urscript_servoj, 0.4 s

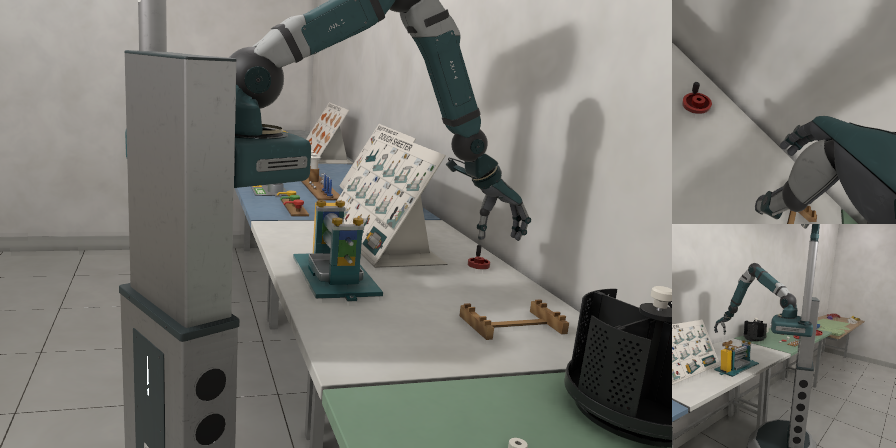R joints 24 50 105 -11 0, 597 -223 1007, -1 0 -100, 91 -41 -1, 72, tips 15 3 125, 22 90 125, 4 90 125. Torso joints 849. Base. Camera -617 -1033 1389, 64 72 -26, 76 -65 6
servoj([0.4192, 0.8744, 1.8257, -0.1964, 0.0015])
rq_move(65)
set_thumb([0.015, 0.003, 0.125])
set_index([0.022, 0.090, 0.125])
set_middle([0.004, 0.090, 0.125])
set_torso([0.849])
set_base([0.000, 0.000, 0.0000])

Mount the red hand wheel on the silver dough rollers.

servoj([0.3109, 1.0990, 1.5671, -0.1738, 0.0032])
rq_move(64)
set_thumb([0.015, 0.003, 0.124])
set_base([0.000, 0.000, 0.0001])
